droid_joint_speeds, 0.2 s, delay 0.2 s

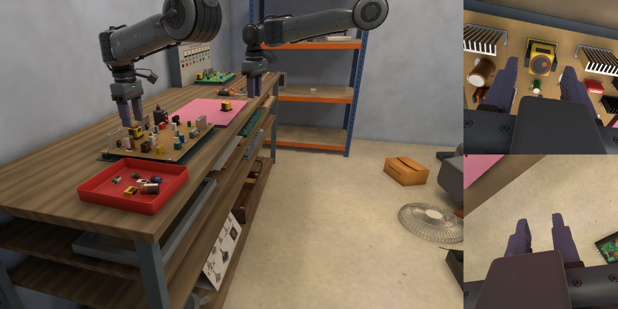R joints -20 7 -24 108 19 -86 6, 279 -151 872, -1 0 -100, 0 -100 0, 28. L joints 9 7 2 73 -41 -80 60, 462 261 846, 0 0 -100, 38 -93 0, 54. Torso joints 621. Base. Camera -343 733 1127, 58 -69 -43, -77 -63 -3

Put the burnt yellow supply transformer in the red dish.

[0.00, 0.00, 0.00, 0.00, 0.00, 0.00, 0.00, 0.70, 0.04, 0.08, -0.15, -0.19, 0.13, 0.19, -0.02, 0.43, 0.000, 0.000, 0.000, 0.00]
